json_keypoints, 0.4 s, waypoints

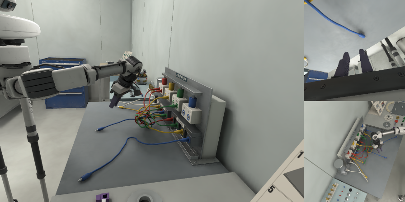R 652 98 941, -44 7 -89, -19 -98 2, 25. Base. Camera 926 -680 1240, -10 94 -32, 99 13 5
{"arm": {"points": [705.3, 89.4, 1048.8, 656.8, 119.9, 941.0, 648.1, 75.8, 941.8]}, "base": [0.0, 0.0, 0.000]}

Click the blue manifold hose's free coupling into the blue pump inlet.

{"arm": {"points": [659.2, 96.8, 987.8, 600.2, 100.2, 880.9, 613.5, 57.3, 881.7]}, "base": [0.2, 0.0, 0.000]}
